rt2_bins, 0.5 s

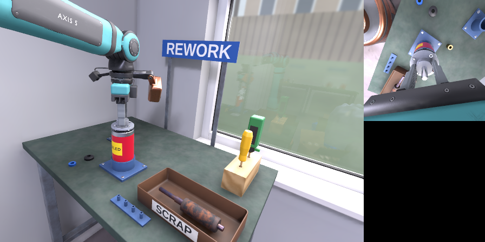R 542 404 963, 0 0 -100, 34 94 0, 37. Camera 415 -178 1168, 49 81 -32, 87 -49 9

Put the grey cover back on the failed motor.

0 128 127 126 128 127 127 192
